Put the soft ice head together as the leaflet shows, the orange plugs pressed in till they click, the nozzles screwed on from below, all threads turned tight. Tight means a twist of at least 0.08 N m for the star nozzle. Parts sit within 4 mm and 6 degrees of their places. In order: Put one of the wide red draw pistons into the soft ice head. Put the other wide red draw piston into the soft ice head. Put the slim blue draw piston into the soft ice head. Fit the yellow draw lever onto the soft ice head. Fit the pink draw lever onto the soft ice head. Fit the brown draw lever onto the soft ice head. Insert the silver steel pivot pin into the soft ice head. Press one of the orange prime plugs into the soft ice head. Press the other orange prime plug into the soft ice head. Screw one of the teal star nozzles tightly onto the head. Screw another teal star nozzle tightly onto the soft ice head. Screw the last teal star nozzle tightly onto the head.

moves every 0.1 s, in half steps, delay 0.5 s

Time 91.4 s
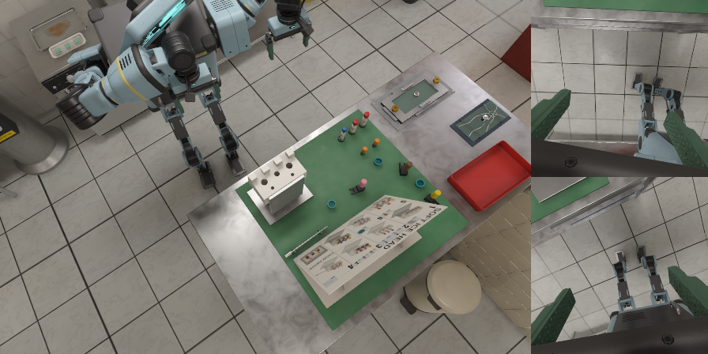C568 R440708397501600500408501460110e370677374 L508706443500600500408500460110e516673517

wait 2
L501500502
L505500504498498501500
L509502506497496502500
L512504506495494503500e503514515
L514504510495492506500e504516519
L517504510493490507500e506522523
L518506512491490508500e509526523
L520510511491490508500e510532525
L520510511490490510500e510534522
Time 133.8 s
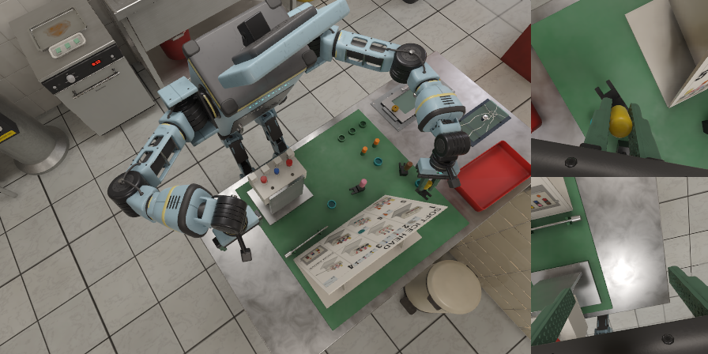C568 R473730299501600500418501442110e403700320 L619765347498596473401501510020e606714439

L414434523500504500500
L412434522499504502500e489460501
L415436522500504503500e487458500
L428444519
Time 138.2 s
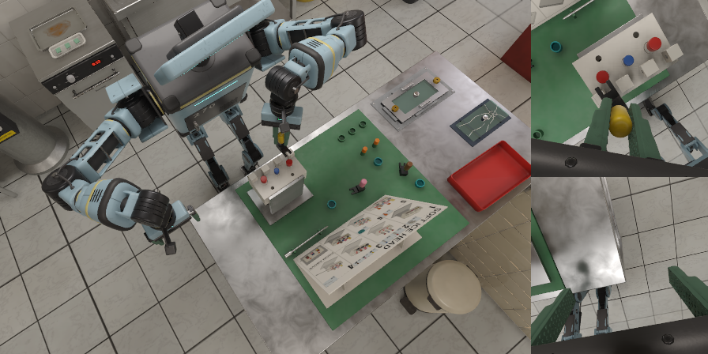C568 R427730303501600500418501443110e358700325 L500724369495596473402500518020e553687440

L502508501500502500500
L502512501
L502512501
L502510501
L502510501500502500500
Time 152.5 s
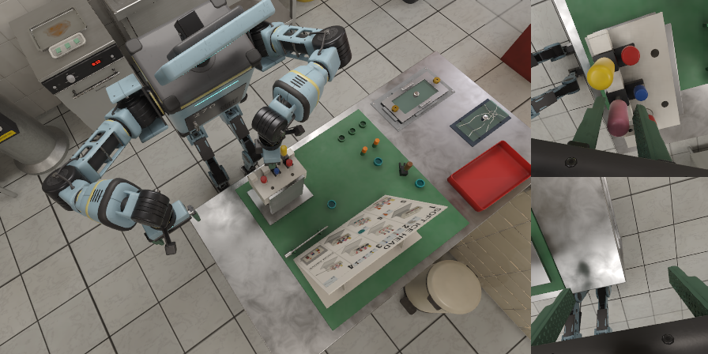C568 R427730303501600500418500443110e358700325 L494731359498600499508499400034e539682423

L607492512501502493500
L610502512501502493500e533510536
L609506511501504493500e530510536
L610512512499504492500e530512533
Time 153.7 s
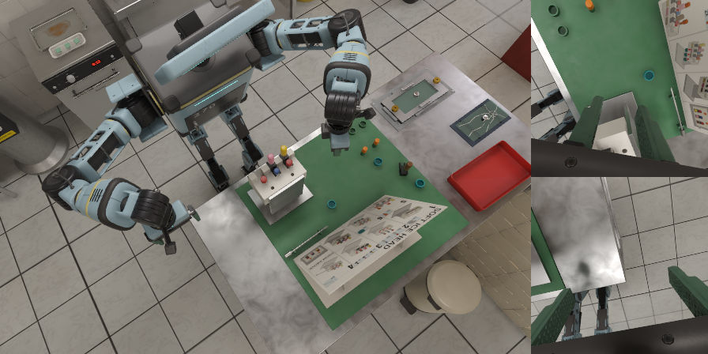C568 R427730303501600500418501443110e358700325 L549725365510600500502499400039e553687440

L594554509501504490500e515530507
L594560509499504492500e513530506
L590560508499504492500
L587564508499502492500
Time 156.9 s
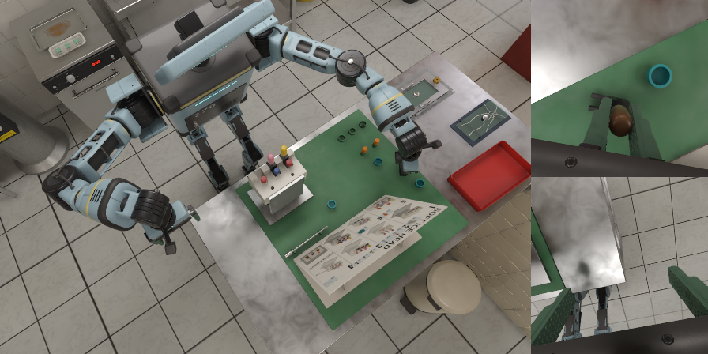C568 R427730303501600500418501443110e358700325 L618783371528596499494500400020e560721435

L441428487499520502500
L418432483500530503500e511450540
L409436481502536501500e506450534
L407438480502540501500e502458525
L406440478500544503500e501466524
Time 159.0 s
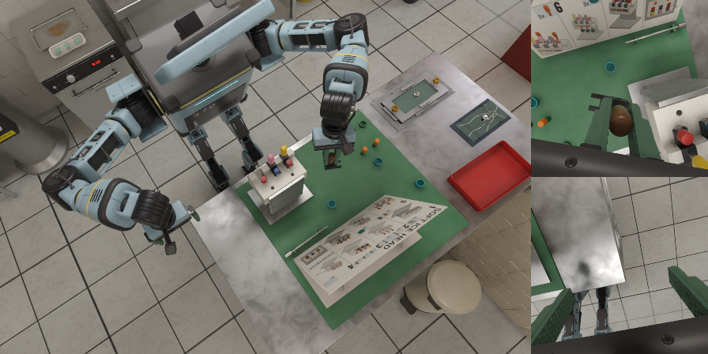C568 R427730303501600500418500443110e358699325 L533724353500596473400501502020e554689440

L390468509502550501500e463482466
L390484512500546500500e465486468
L392506514499542502500e469496466
L412544512502536501500e483518467
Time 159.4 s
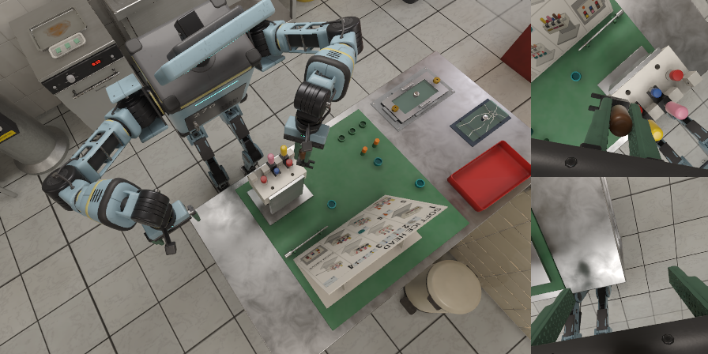C568 R427730303501600500418500443110e358700325 L511714352489596475409501542020e548686432

L438574508500532500500e498534472
L466582506499524502500e510540482
L487568502500514503500
L499540502
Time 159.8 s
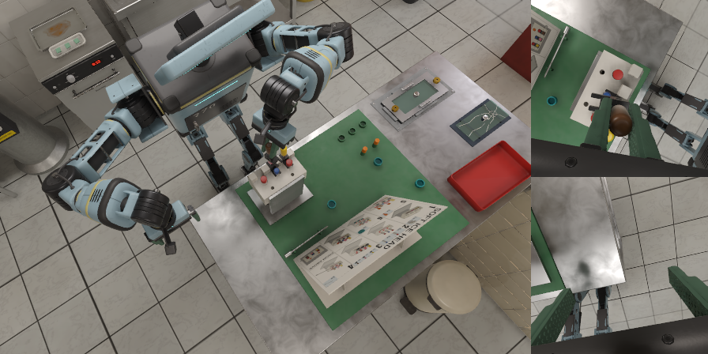C568 R427730303501600500418500443110e358700325 L487711355481596480429500571020e540683424

L500512500
L500500500
hold
hold
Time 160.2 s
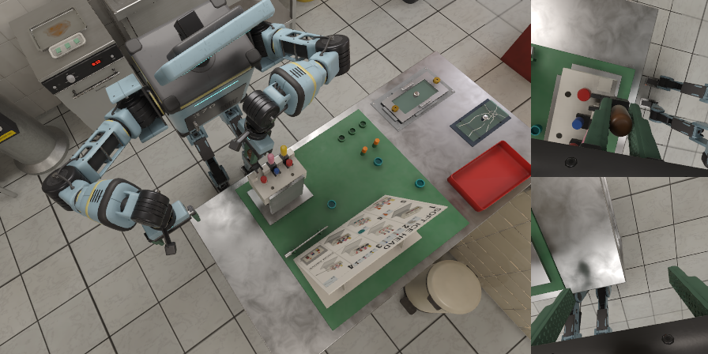C568 R427730303501600500418501443110e358700325 L478726356477596484443500582020e541690420

L503504500
L504508498498500499500
L504510498497500500500
L503510500
L501510498
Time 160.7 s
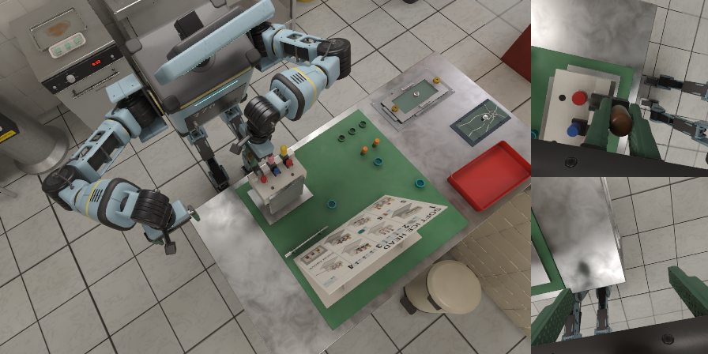C568 R427730303501600500418501443110e358700325 L478728356477596485444500583020e542692420

L501512498
L500510500
hold
hold
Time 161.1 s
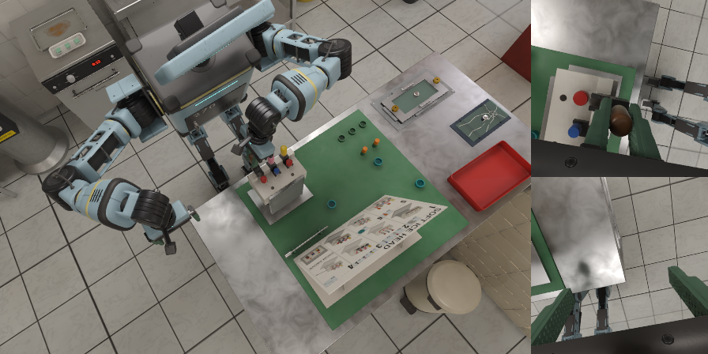C568 R427730303501600500418501443110e358700325 L479730356477596483444501583020e543693420

hold
L501512498
L503522497
L508520491
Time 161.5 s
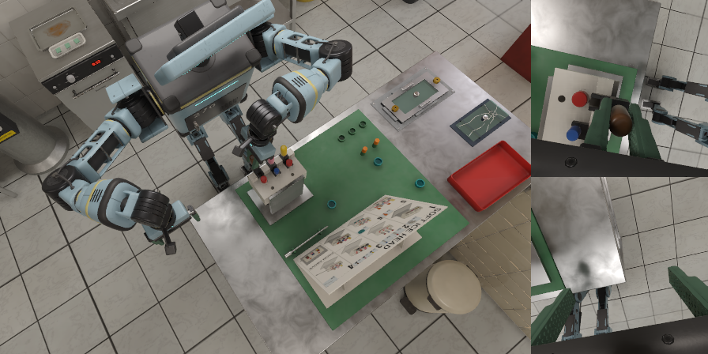C568 R427730303501600500418501443110e358700325 L479732356477596483444501583020e543694420

L511510483
L512504479
L513502482
L509500489
L504500495500500500514
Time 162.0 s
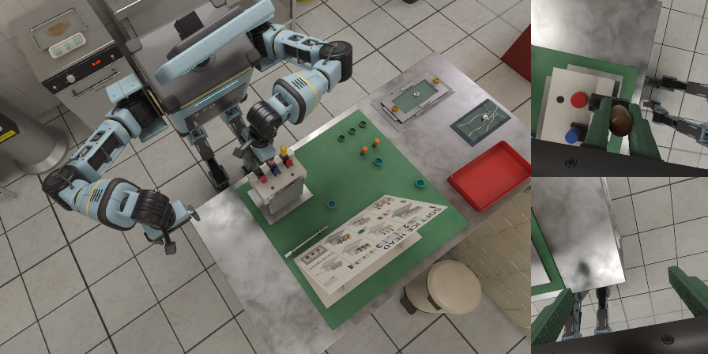C568 R427730303501600500418501443110e358700325 L479735355477596484444501583020e544696420

Le497494500
hold
hold
hold
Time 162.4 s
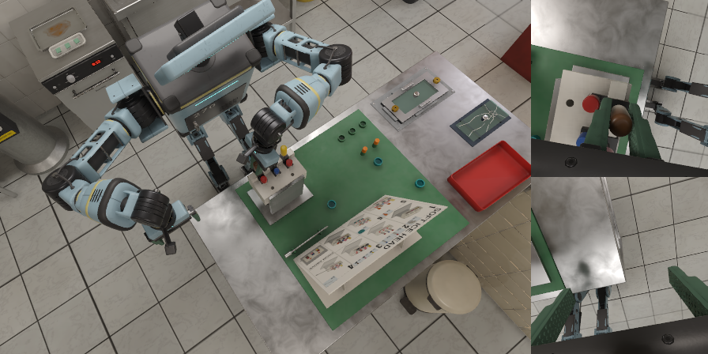C568 R427730303501600500418501443110e358700325 L482736351477596484444500583020e543697419

hold
R528518498501510498460 L505478504
R558536494503522497460 L509456508
R577550492503534497460 L514446509
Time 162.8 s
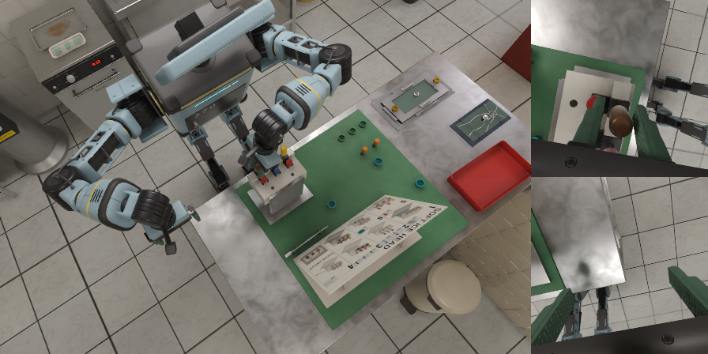C568 R427730303501600500418501443110e358700325 L482736351477596484444500583034e543696419

R586554491504544495460 L518448510
R587556490505550494460e563508488 L530454520e509476523
R587556490506554492460 L547462531
R589558491505558491500 L566476545
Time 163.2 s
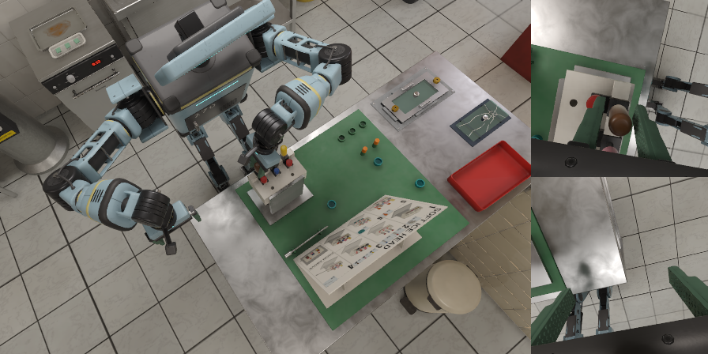C568 R429731302501600500416501446109e359700325 L482734351477596484444500583034e543696419

R589560491504560493500 L578490553
R590558489506562492500 L583494557e549510570
R590554489506562492500 L579496556
R587554490505560491500 L567496548
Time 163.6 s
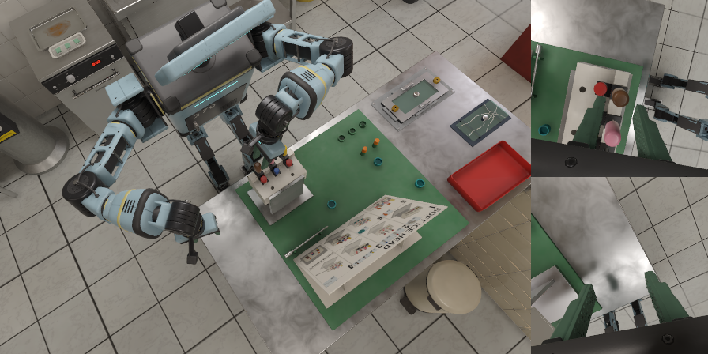C568 R449744300505600503402506479044e376703321 L488722355477596484444501583034e546690425

R587556490505558491500 L551498535
R587558487504556493500 L529500519
R587558487504552493500
R586558488504548493500
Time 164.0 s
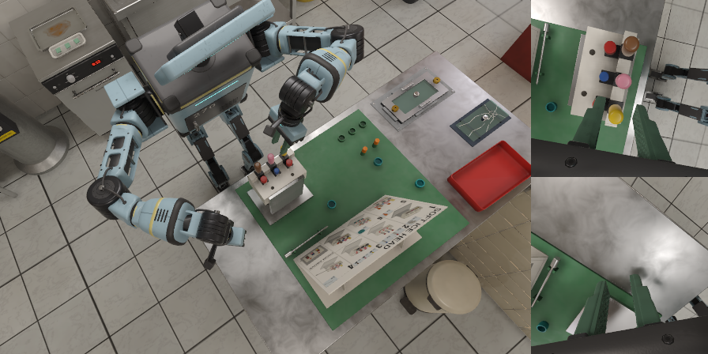C568 R469756298512599504404511524026e391708320 L504719367477596483444501583034e556693440

R577560489504542495500
R556558492503528497500
R534548494500514497500
R514528496
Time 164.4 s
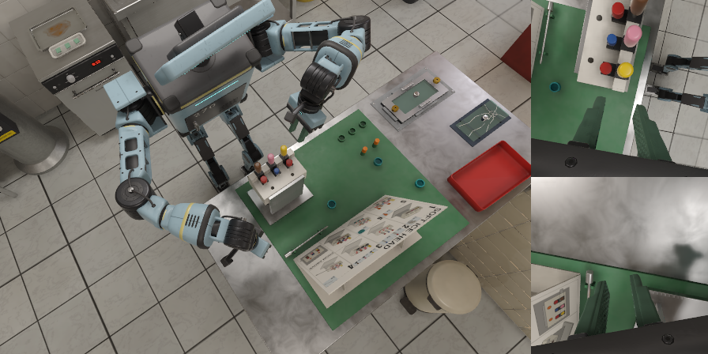C568 R485767296518598502420513558026e403713321 L513719373477596483444501583034e559695446

R504508498498502499500
hold
R500500500
R500504500
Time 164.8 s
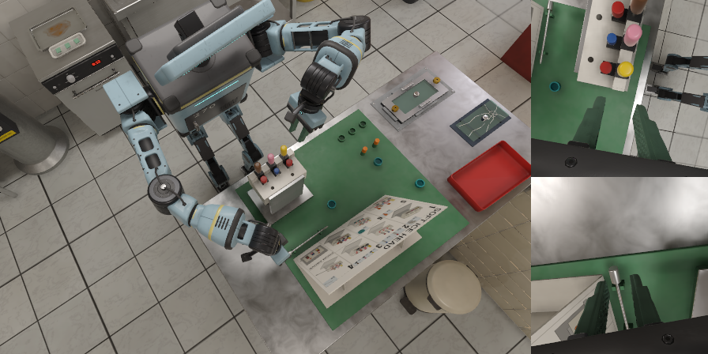C568 R502781294521598499442513581026e422723328 L514719373477596484444501583034e559695445

R504516498
R508528496500498500500
R510534498
R510532498
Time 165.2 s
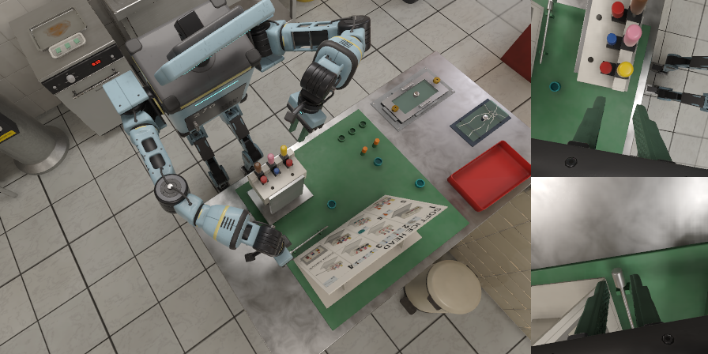C568 R503783293522598498444514581026e422723328 L513719373477596483444501583034e559695445

R506520500
hold
hold
hold
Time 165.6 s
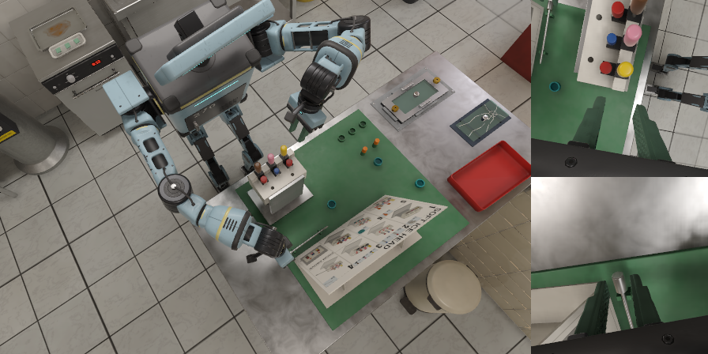C568 R504788293522598499443514581026e425726330 L513719373477596484444501583034e559695445

R500504500
R503510500
R503512500
R503510500
hold
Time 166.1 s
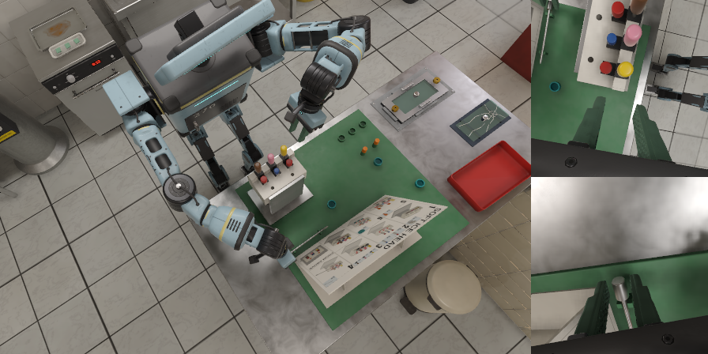C568 R505791293522598499443514581026e426728330 L513719373477596483444501583034e559695445

hold
hold
R500500500501500498474
hold
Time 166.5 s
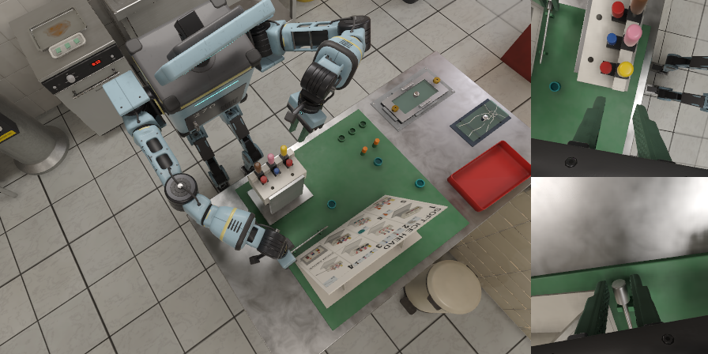C568 R506793293522598498443514581026e427729331 L513719373477596484444501583034e559695445

R500500500500500500500
hold
hold
hold
R493472499
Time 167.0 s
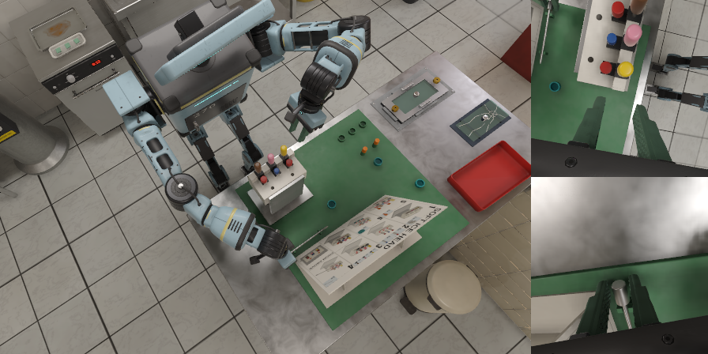C568 R506793293523597499443514581015e427729331 L513719373477596484444501583034e559695445

R481444497
R460424495e445446469
R436422493
R421426491
R414434493
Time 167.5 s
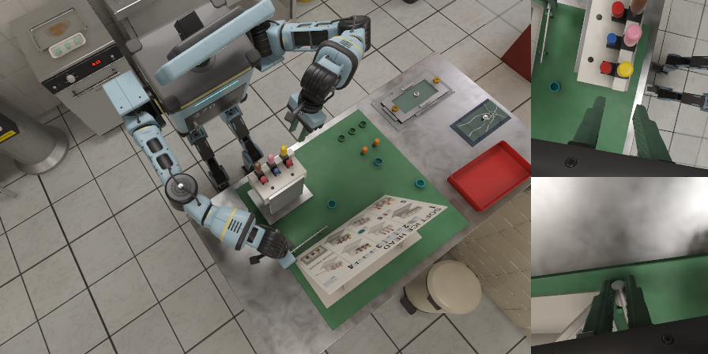C568 R506793293522597499443514581015e426728330 L513719373477596484444501583034e559695445

R410436498
R407440502
R405448507502502501500
R403450510
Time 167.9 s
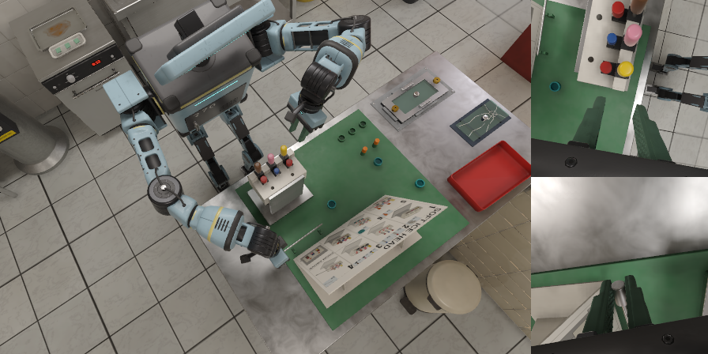C568 R495777292522597498443515581015e410717323 L513719373477596483444501583034e559695446

R402452514
R401456518
R402460527e401484516
R404462537e405488519
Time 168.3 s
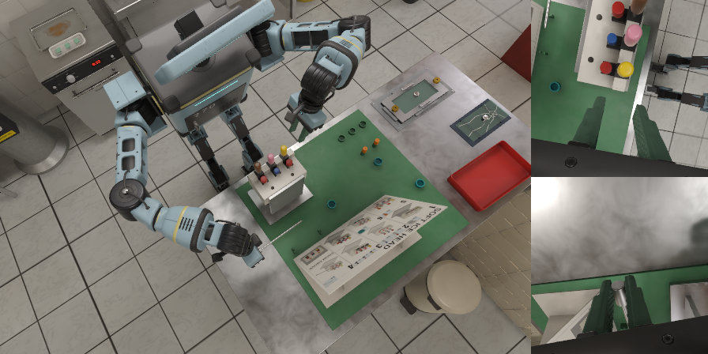C568 R476764292523597498443515581015e389710319 L513719373477596484444501583034e559695446

R409468549e410496526
R415472557e413502529
R430478567e426502529
R452480569
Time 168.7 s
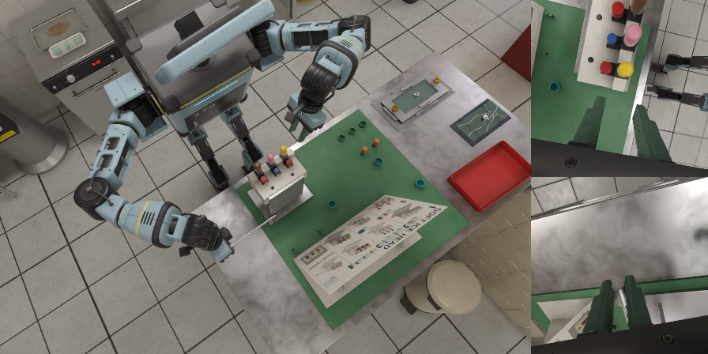C568 R457755294522597498444515581015e373707320 L513719373477596484444501583034e559695446

R485490561
R513494547
R519498527
hold
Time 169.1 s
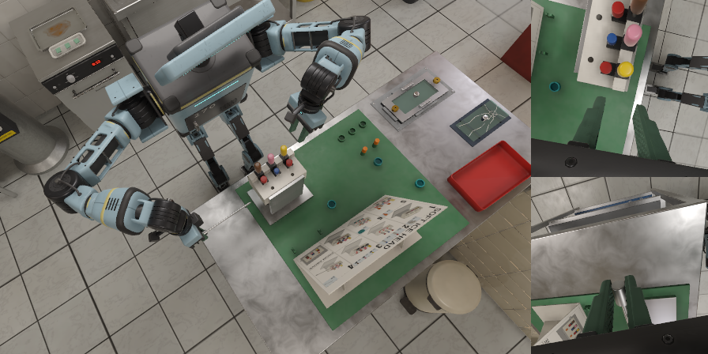C568 R436747306522597498444515581015e349706327 L513719373477596484444501583034e559695445

hold
hold
R502500501
R507500504
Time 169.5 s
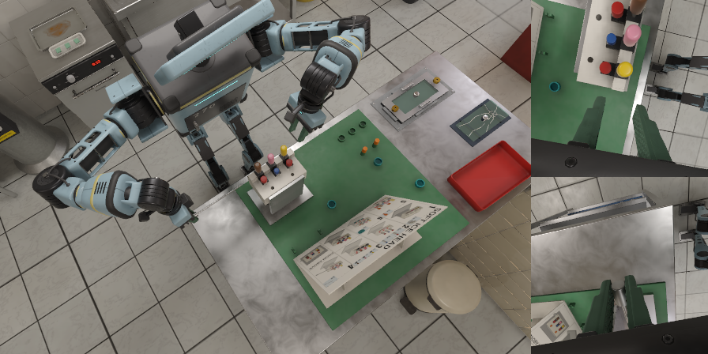C568 R434745318522598498443514581015e347705328 L513719373477596484444501583034e559695445

R510502506
R510502506501500498500
R509502505
R510502503
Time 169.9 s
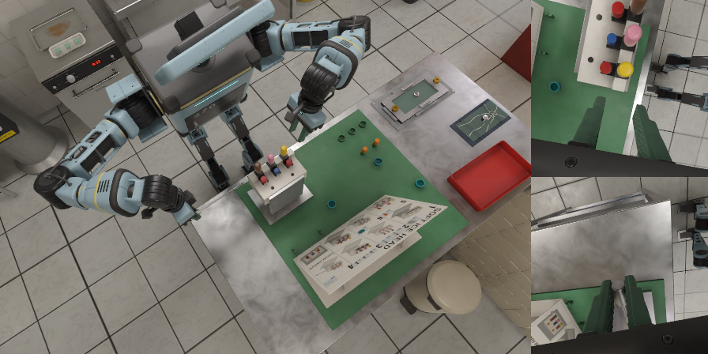C568 R434745318522598499444514581015e347705328 L513719373477596484444501583034e559695445

R512502505
R510502506
R509500508
R509500508
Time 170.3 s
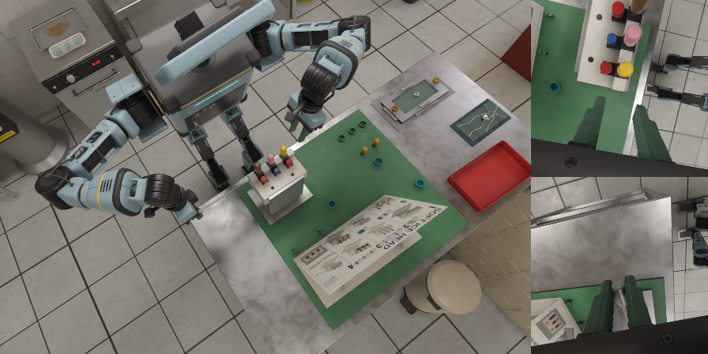C568 R436746319522597499444514581015e349705327 L513719373477596484444501583034e559695445

R510500506
R509500505
R509500505
R509500508
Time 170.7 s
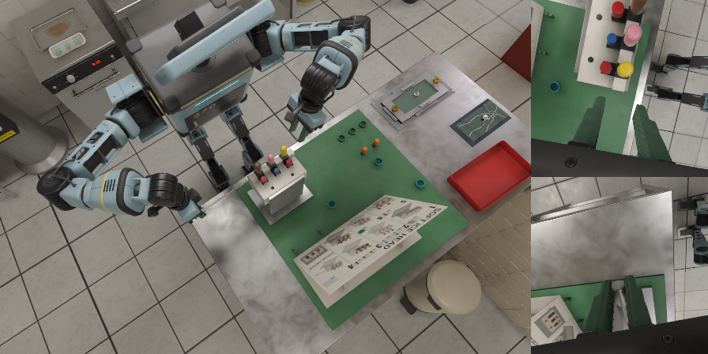C568 R438746320523597499444514581015e351705326 L513719373477596484444501583034e559695445

R508500506
hold
hold
hold
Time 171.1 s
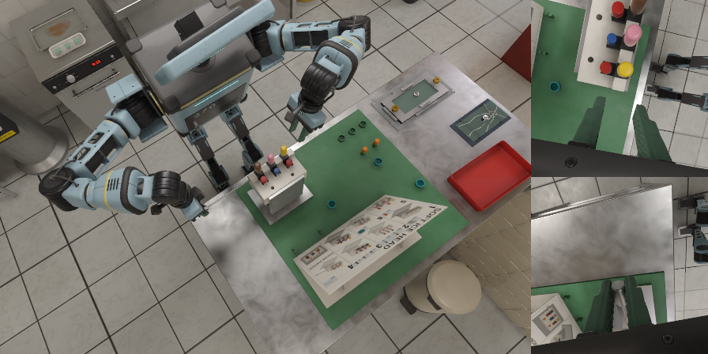C568 R440746322523597499444514581015e352704326 L513719373477596484444501583034e559695445

R503498503
R518498513
R532498521
R539500525
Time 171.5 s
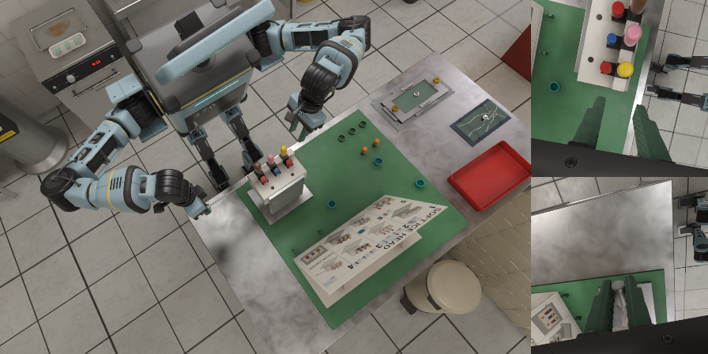C568 R442746323523597499444514581015e353704325 L513719373477596484444501583034e559695445

R539500525
R538500527
R536500525
R536500525
R538500524
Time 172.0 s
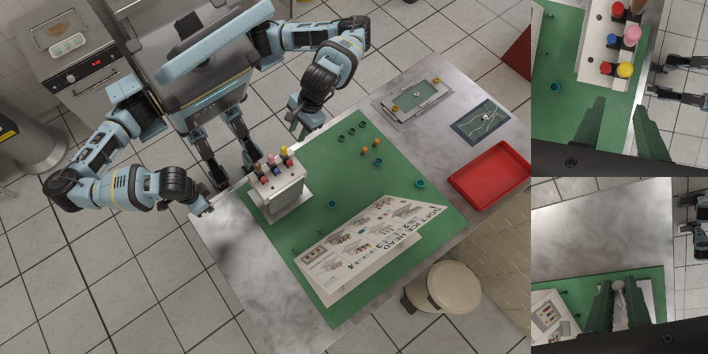C568 R445746325522597499444514581015e357703324 L513719373477596484444501583034e559695445

R539500525
R536498525
R536498525
R536500525
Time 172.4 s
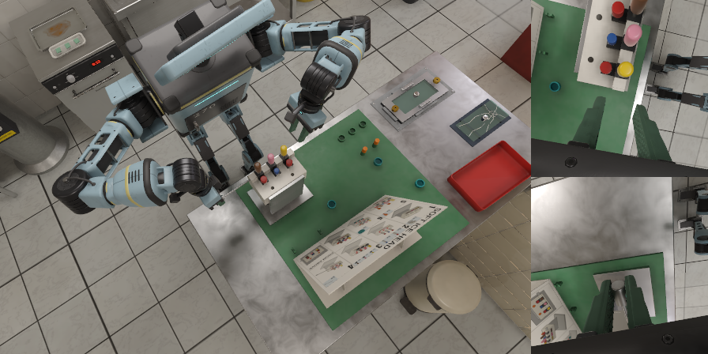C568 R454746331522597499444514581015e367701322 L513719373477596484444501583034e559695445

R536500525
R536500525
R536498525
R532498521
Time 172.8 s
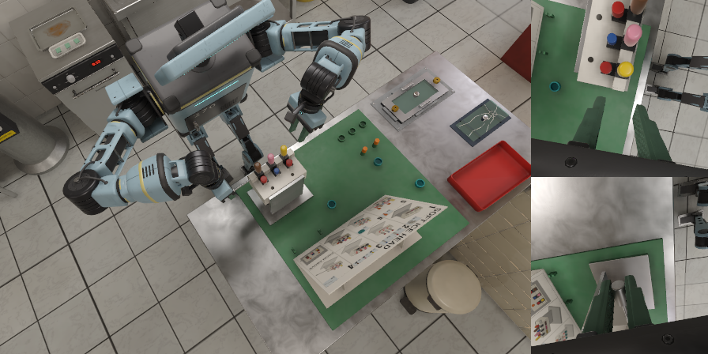C568 R462746337522597499444514581015e376699322 L513719373477596484444501583034e559695445

R518500513
R506500502500502497500
R502500501
hold
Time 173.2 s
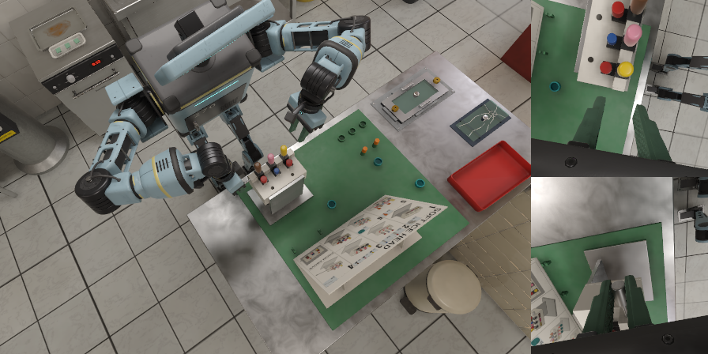C568 R469746341522597499444514581015e383698322 L513719373477596484444501583034e559695445

R502500501500500500514
hold
hold
hold
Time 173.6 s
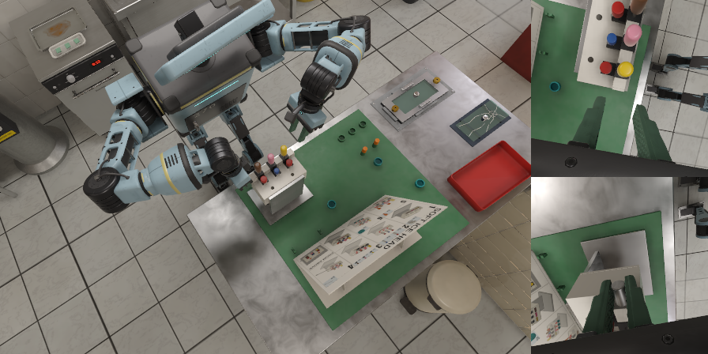C568 R473746344523597499444514582015e388697322 L513719373477596484444501583034e559695445

hold
hold
R493476499 L528520508501494498503
R487452497 L555540515504486498500
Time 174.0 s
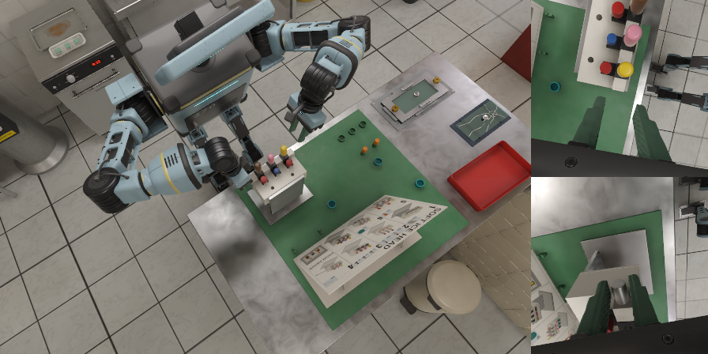C568 R474746345523597499444514582029e388697322 L513719373477596484444501583034e559695445

R473446485 L573554519505480497500e521522541
R457456467e449486504 L580558520507476495500
R439468446 L583562520510472495500
R429478432 L583562520510470495500
R425488424 L584564521511468493500
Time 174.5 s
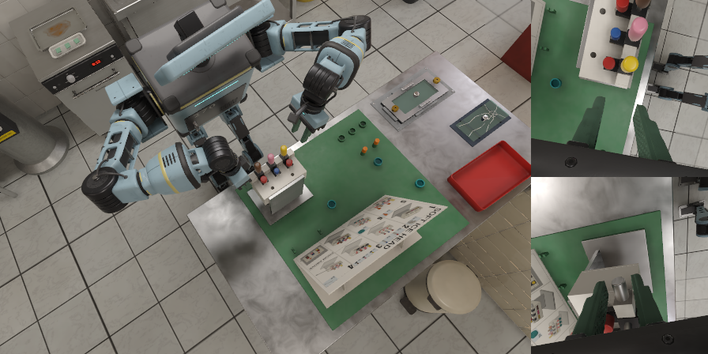C568 R472741344523597499444514582029e386695323 L519723374478596484440500580037e561698449

R425488424 L583562523511468493500
R426488427 L583562523511466493500
R426486427e439514514 L583562523511466493500e505518525
R426488427e446510515 L583562523509466492500
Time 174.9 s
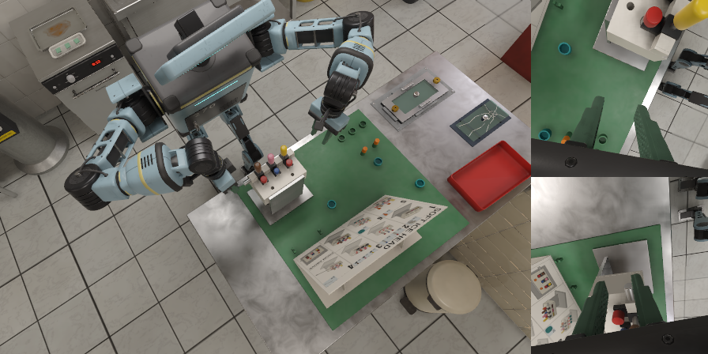C568 R460734334524597499444514582029e373696323 L536736379484598486425498566037e565703458

R426488427e456512512 L583562523509466492500
R438490437e465512510 L583562523510470495500
R452496452e474506509 L581562521510472495500
R474498472e489504504 L580566520508474494500
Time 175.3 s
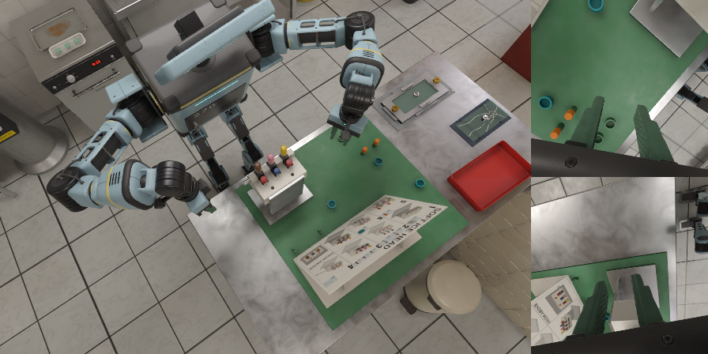C568 R444731318524597499444514582029e358700325 L555750384492599491411497545037e567709464

L568564518505478494500
R500500500 L548562514505486497500
L525552508503492497500
L507532501
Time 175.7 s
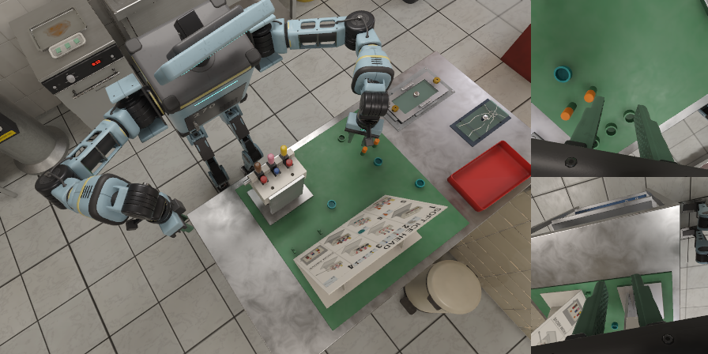C568 R430729304523597499444514582029e349703327 L573763388497600497403498523037e568713467

R500500500502500501500
hold
hold
R500502500 L493514502
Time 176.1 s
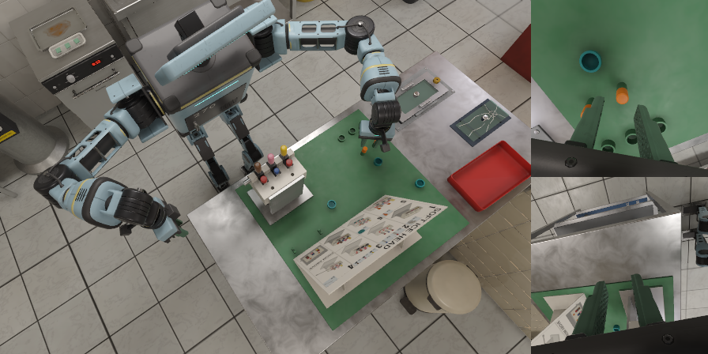C568 R429729303523597499444514582029e349703328 L583776391500600500401500511037e569718467

L486530507500498503500
L489540507
L496536502
L497522500
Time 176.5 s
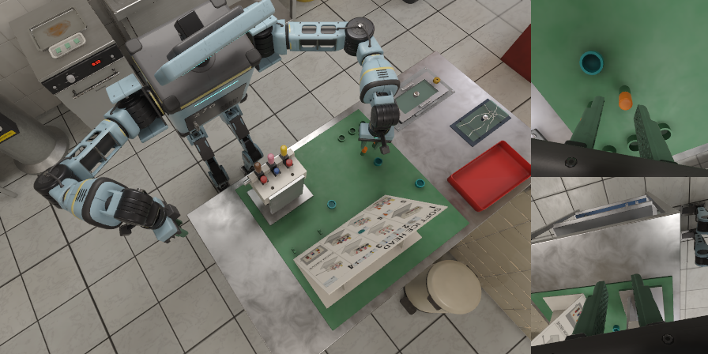C568 R429729303523597499444514582029e349703327 L583778391501600500401501511037e569718467

hold
L500500500
L500500500500500500463
hold
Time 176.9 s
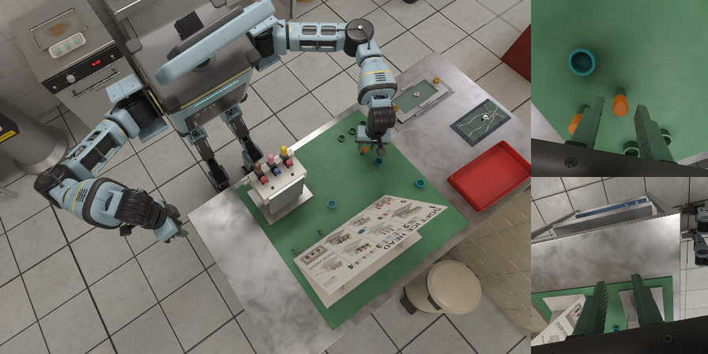C568 R429729303523597499444514582029e349703327 L582785392499600500400499510037e569721468

hold
hold
hold
hold
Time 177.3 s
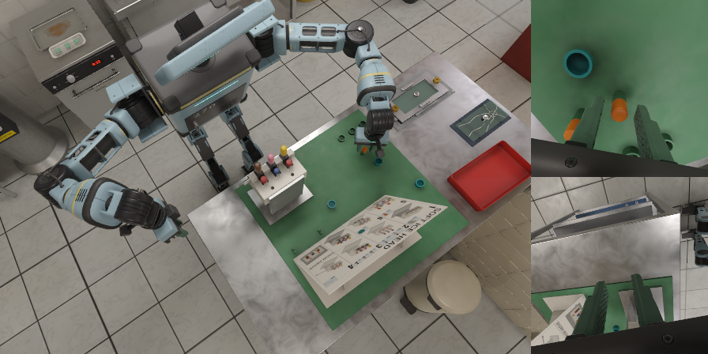C568 R429729303523597499444514582029e349703327 L581786392499600500400499510034e569722468

L501476498
L498450499
L490434494e498470499
L475430487500498500500
L458424475500496500500
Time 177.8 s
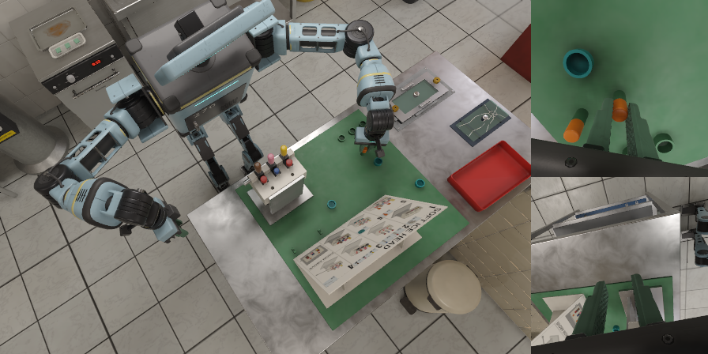C568 R429729303523597499444514582029e349703327 L581786392499600500400499510016e569722468

L448420469500496500500
L442420467500496500500
L437422466500496500500e488458461
L434426463500494500500
